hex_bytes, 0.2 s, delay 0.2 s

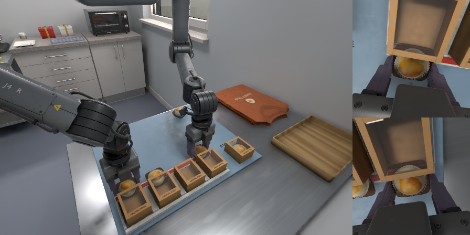R -152 490 312, 0 100 0, -85 0 -53, 61. L 89 491 462, 0 100 0, -85 0 -53, 61. Base. Camera 532, 1 59 80, 100 -1 0

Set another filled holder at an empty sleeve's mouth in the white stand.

8347FD80F80080080036982D7F580F800800800373800800800
